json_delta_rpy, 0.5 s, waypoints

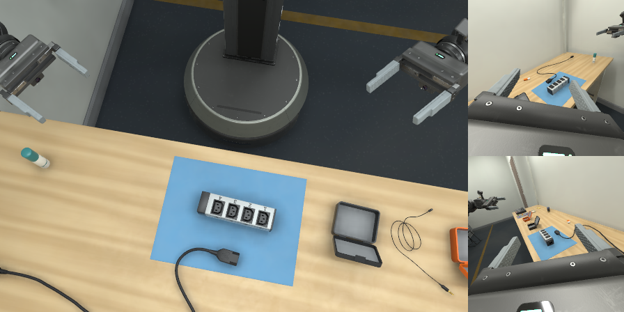R 576 -281 278, 43 90 -8, 90 -43 3, 110. L 490 338 304, 74 -66 -10, -64 -67 -38, 99. Camera 850 109 955, -30 -6 -95, -18 98 0

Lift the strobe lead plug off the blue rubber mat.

{"right": {"position": {"x": 9.7, "y": 55.0, "z": 6.5}, "rotation": {"roll": 1.9, "pitch": 13.7, "yaw": -6.4}, "grip": 0.86}, "left": {"position": {"x": 58.8, "y": -43.5, "z": -17.5}, "rotation": {"roll": 10.1, "pitch": 7.0, "yaw": -2.1}, "grip": 0.83}}
